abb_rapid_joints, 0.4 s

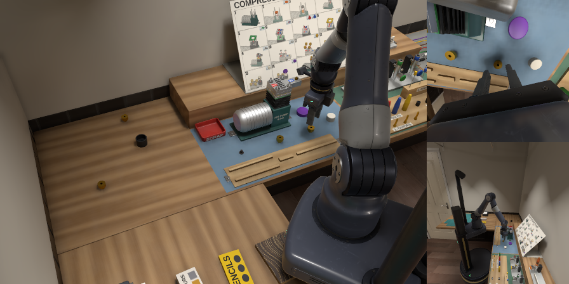R joints 63 44 97 0 38 -53, 250 -373 62, 0 0 -100, -18 -98 0, 37. Torso joints 580. Base. Camera 79 685 964, 32 -63 -71, -89 -46 1
MoveAbsJ [63.0,44.2,97.4,0.0,38.2,-52.8], vmax, fine, tool0;
g_MoveTo 36.8;
Set_torso [580.5];
Set_base [0.0,0.0,0.0];

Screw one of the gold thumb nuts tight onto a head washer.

MoveAbsJ [63.0,45.9,97.3,0.0,36.7,-53.0], vmax, fine, tool0;
Set_base [-0.1,-0.1,0.0];
